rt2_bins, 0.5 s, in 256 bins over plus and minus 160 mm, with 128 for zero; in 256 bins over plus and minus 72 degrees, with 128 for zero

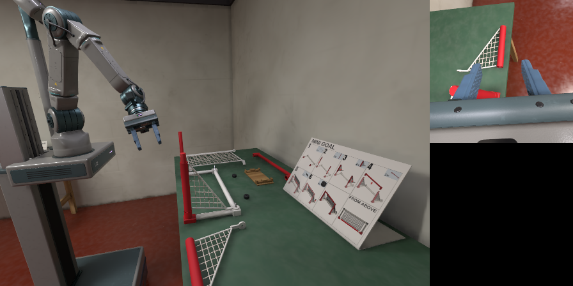R 450 -322 346, 27 -67 -69, -96 -20 -18, 56. Base. Camera 552 -981 492, 18 95 -24, 98 -20 -4

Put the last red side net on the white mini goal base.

0 146 63 72 155 129 129 126 128 128 128
